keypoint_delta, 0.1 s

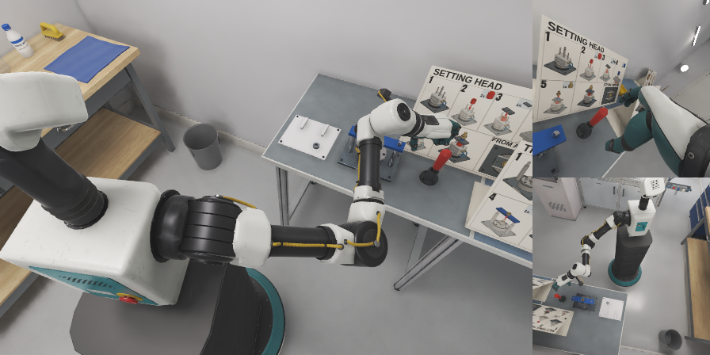R 417 689 557, 34 94 6, 93 -34 16, 80, tips 15 -1 125, 24 94 126, 6 94 125, -10 40 66, -22 39 59. Base. Camera 928, -6 83 55, 100 8 0

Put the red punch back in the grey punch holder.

done
